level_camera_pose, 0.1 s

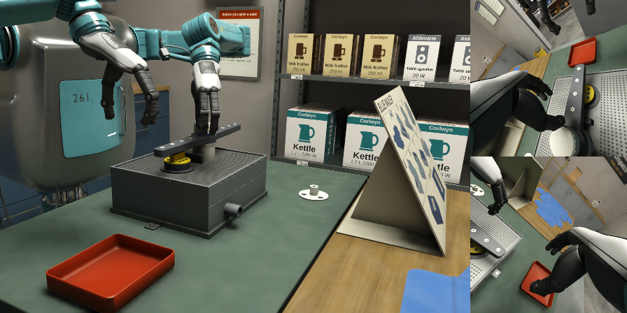R -179 114 675, 0 100 0, 89 0 -46, 71, tips 15 4 124, 23 90 126, 6 90 125. L -61 161 837, 0 100 1, -30 -1 95, 50, tips 20 -19 124, 24 -84 125, 6 -84 126. Base. Camera 348, 1 26 96, 100 -3 0
R455529419500600500589500454071t500500500i500500500m500500500 L485540459500600501470499595050t500500500i500500500m500500500 B500500500

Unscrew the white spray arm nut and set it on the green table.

L489540460500600500471500596051t492502500
